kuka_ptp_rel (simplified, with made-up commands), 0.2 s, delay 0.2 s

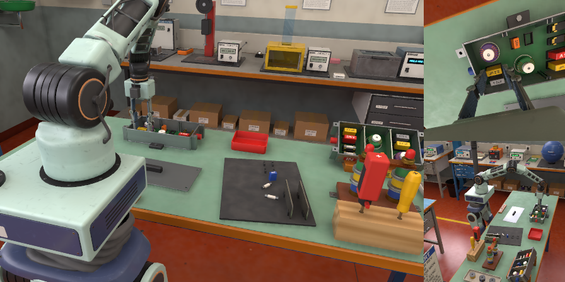R joints 6 60 34 79 -38 52 -141, 599 151 50, 0 1 -100, -1 -100 -1, 46. Torso joints 445. Base. Camera -426 -371 555, 87 21 -45, 24 -97 3

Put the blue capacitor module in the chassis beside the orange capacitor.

PTP_REL {A1 1.65, A2 -4.13, A3 1.07, A4 1.46, A5 1.68, A6 2.61, A7 0.19}
GRIP(45.9)
